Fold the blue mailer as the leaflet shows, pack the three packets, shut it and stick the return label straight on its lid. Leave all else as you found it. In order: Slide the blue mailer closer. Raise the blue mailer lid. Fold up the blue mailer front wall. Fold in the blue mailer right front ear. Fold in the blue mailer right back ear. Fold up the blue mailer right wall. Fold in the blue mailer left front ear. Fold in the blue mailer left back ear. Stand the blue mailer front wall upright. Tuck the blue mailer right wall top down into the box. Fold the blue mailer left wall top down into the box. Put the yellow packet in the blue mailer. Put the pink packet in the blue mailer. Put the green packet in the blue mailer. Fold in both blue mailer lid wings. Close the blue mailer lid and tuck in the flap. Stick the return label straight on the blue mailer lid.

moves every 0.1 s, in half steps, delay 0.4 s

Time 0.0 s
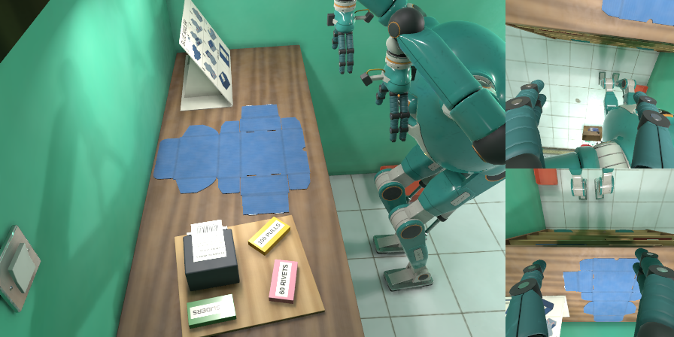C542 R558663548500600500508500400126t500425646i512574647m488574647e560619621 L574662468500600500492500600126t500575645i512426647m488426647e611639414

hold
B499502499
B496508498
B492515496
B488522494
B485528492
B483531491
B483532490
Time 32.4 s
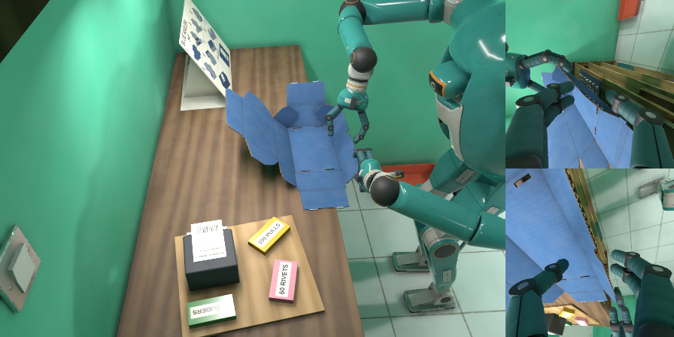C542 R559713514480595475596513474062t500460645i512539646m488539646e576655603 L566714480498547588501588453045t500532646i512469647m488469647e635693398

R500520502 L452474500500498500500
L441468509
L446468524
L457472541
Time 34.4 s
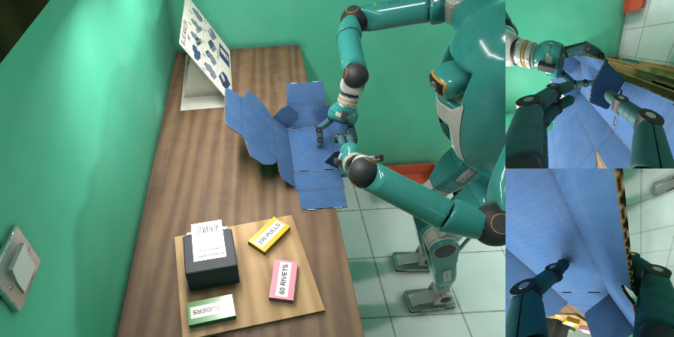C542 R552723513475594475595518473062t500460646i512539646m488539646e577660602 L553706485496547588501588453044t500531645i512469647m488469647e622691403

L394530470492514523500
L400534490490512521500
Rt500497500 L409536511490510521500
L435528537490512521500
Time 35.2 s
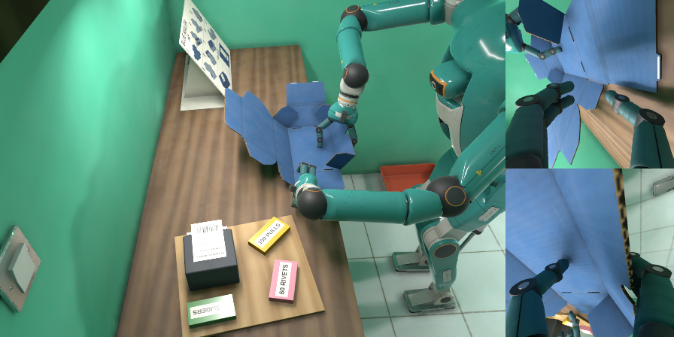C542 R552723513475594475595518473062t500460645i512539646m488539646e577660602 L518716469497555584462577449045t500532645i512469647m488469647e592679423

L546458524
L535466539
L524474548t500498500
Rt500497502m500500501 L512486555
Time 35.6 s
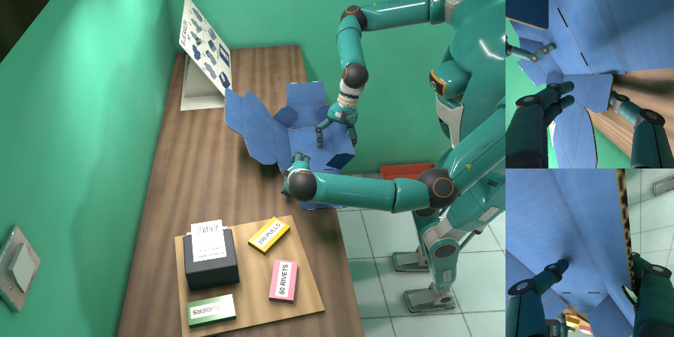C542 R552723513476594475595518473062t500460645i512539646m488539646e577660602 L519713479496558582452570448046t500532645i512469647m488469647e595681422

L501496560
L489508559t500497500
L478518552500502500500
L479518536
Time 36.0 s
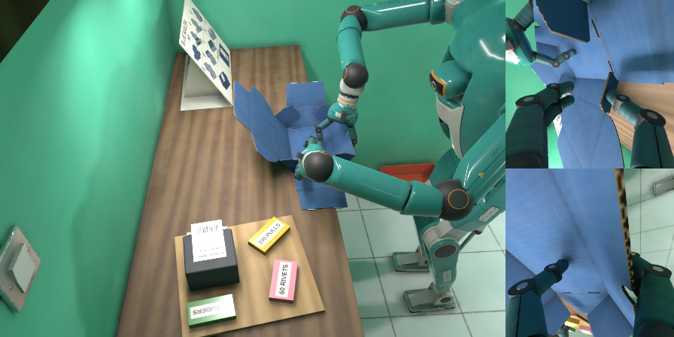C542 R552723513476594475595518473062t500460645i512539646m488539646e577660602 L528705488496558581452570447047t500533646i512469647m488469647e600684418

Rm500500499 L489508515
L503498482
L518486449
L512490425t500501500
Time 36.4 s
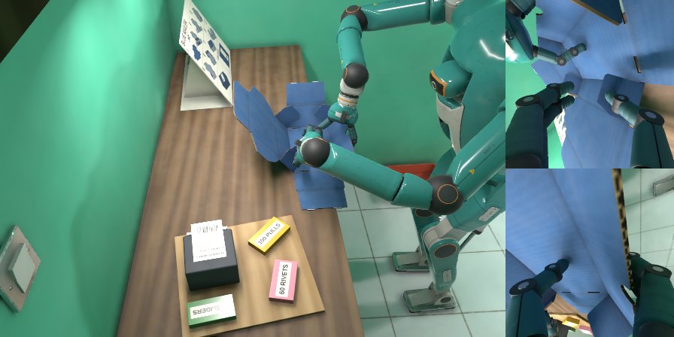C542 R552723513475594475595518473062t500460646i512539646m488539647e577660602 L526706499496558581452570448044t500531646i512469647m488469647e596685423

L493508413
R496516502495500486500 L484516424505490488500t500510500i500492500m500492500e510490475
R494514504490500475500 L488508447508476473500t500518500i500484500m500484500
R494512506487500467500t500497500 L491500461514458455500t500525500i500476500m500476500
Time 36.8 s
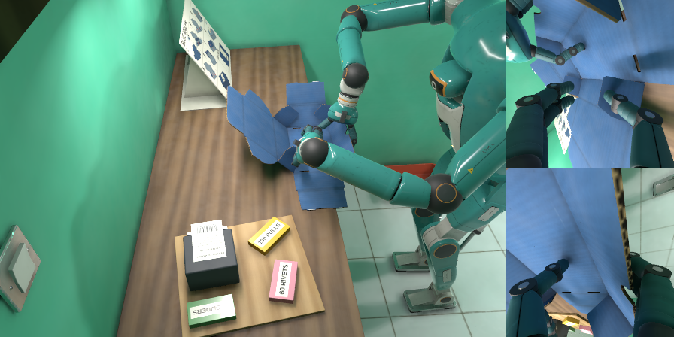C542 R552723513475594475595518473062t500460646i512539646m488539646e577660602 L527706496496558581452570448043t500530646i512469647m488469647e597685421

R496512506485502465500 L493500465521440437500
R495512508485502465500 L491502465524430426500
R495512508485502465500t500498501 L489502463524428424500
R495514508485502465500 L483502465526428424500
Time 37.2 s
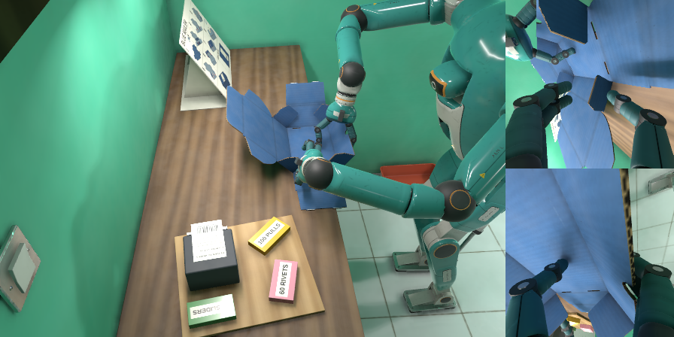C542 R551723513481594472595512473063t500459646i512539646m488539646e577660603 L526707480495556583463576447058t500538646i512463647m488463647e601683415

R495514508485502465500m500499500 L476504468526428424500e524490472
R497514508485502465500m500499501 L469504484526434422500
R500516506485502465500 L462506503530442422500
R498518506488500471500t500495502m500498501 L462510523534450420500
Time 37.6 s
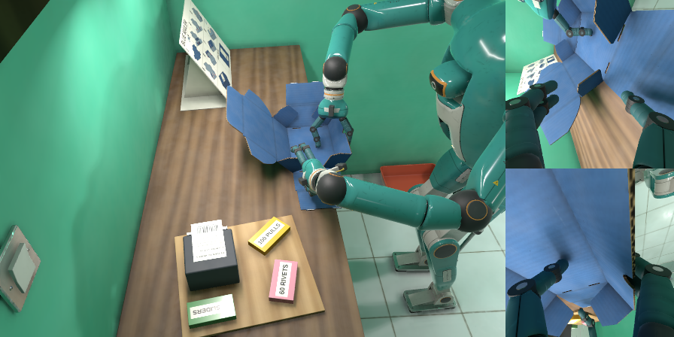C542 R550720514499592462595490472062t500460645i512539646m488540646e578661606 L524706473480549585532585458094t500556646i512445647m488445647e608685409

R494520504m500497500 L465508533536454421500
R486522501499500488500t500493502m500496500 L471506538536456423500
R478522500t500490502m500494499 L475504538538456423500
R474520498t500486502m500493499e492504477 L477504536538456423500
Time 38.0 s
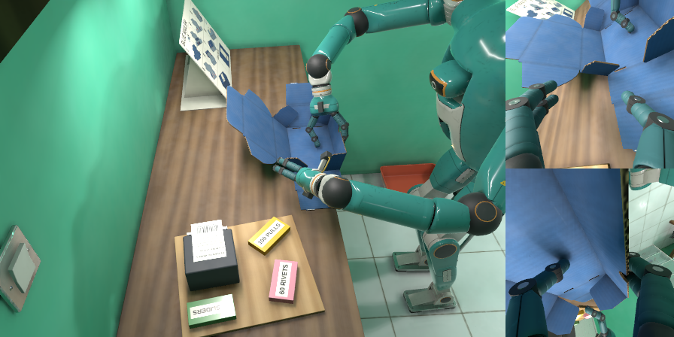C542 R548718514515586451591469473061t500462645i512539646m488541647e580665606 L517707469467549581585553502095t500557646i512445647m488445647e609683406

R476518498t500482502m500492499e494500479 L477504534536458423500
R482518501t500480502m500491499 L479504534527468442500
Rt500478502 L479500532512484475500
Rt500478501m500493499 L484506531
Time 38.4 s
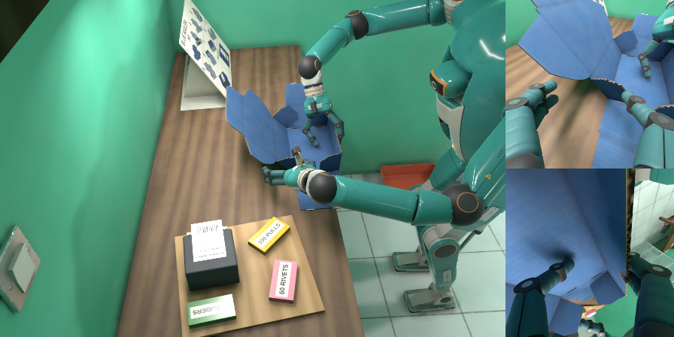C542 R545718515520584449589463474055t500470645i512539646m488543647e579666604 L511708477468547582591492540095t500557646i512445647m488445647e603683413

Rt500477501 L482502529
Rt500476501 L484502521
Rt500476501m500494499 L491502509500500500500
Rt500475501
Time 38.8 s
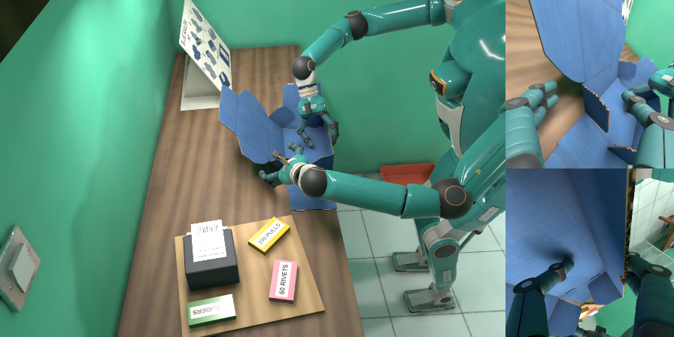C542 R542718514521583449589462474055t500468645i512539646m488540647e578664601 L507709485468544584568450553095t500557646i512445647m488445647e598682417

Rt500474500
Rt500474500m500495499
Rt500474500
Rt500474500m500497499 L496504500
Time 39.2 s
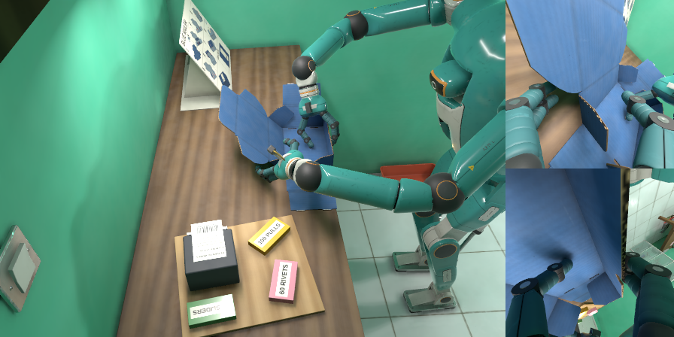C542 R542718514521583449589462474056t500466644i512539646m488538647e578665601 L505708489467544583568450553095t500557646i512445647m488445647e596682421

L494506500
Rm500498500
Rt500474500m500499500
hold
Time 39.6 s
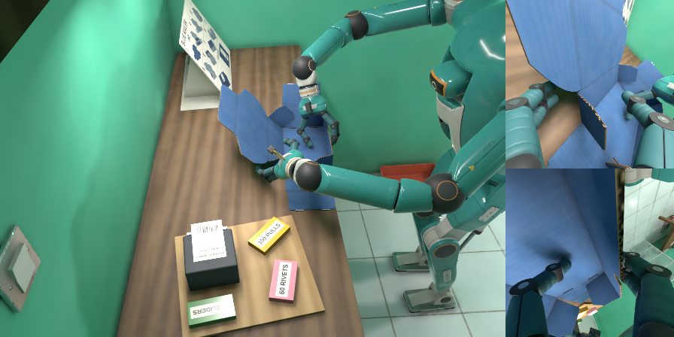C542 R542718514520583449589462474057t500464644i512539646m488537646e578664601 L505708489467544584568450553095t500557646i512445647m488445647e596682421

Rt500473500m500499500
L496504502
Rm500499500 L498508526506510502500
Rt500473500m500500501 L504512554514522505500
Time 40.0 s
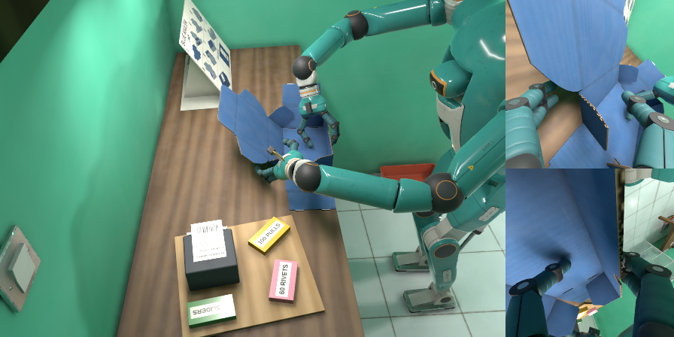C542 R542718514521583449589462474057t500464644i512539646m488537646e578664601 L505709489467544584568450553095t500557646i512445647m488445647e596682421

Rm500501500 L529510542513532509500
Rt500473500 L558508509507538515500e504508498
L563508489504532520500e522516476
L553510490506520523500e534528473
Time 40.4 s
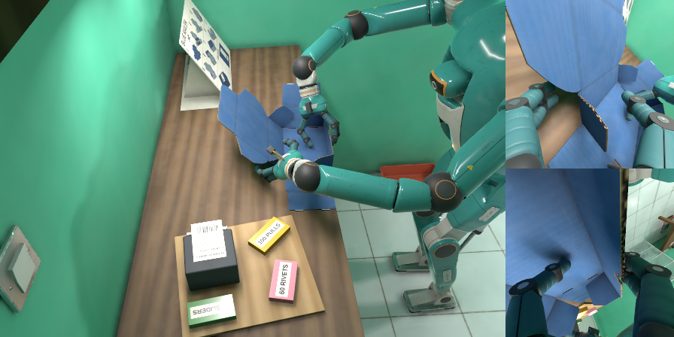C542 R542718514521583449589462474058t500463644i512539646m488537646e578664601 L505709491469542585570450550095t500557646i512445647m488445647e595683423

R496524506500504494500t500472499 L537510495506510525500e536530479
L524510496506508525500
Rm500498499 L516510495506506521500
R496524506 L514510495507506517500
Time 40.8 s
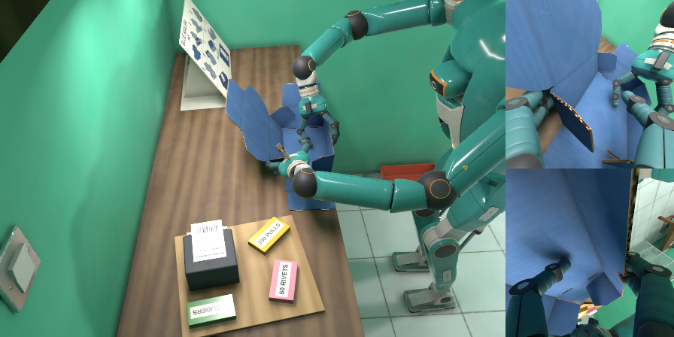C542 R542718514521583449589462474059t500463645i512539646m488540647e578664601 L516710496487534593585456528096t500557646i512444647m488445647e596686425

R496524506502504496500m500497500 L510510497507504515500m500504500
L506512498507504515500m500506500
L504514498503504518500
L502516498498504520500m500507501
